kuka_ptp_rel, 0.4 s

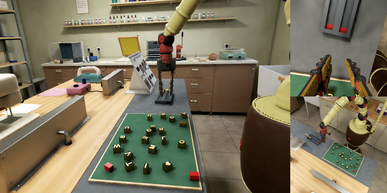R joints 15 20 26 94 0 40 46, 586 -144 99, 0 0 -100, -87 -49 0, 36. Torso joints 255. Base. Camera 246 772 400, 43 -84 -32, -89 -45 -4

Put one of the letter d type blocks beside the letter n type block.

PTP_REL {A1 -9.51, A2 -6.53, A3 3.50, A4 8.76, A5 -0.55, A6 -5.66, A7 -0.36}
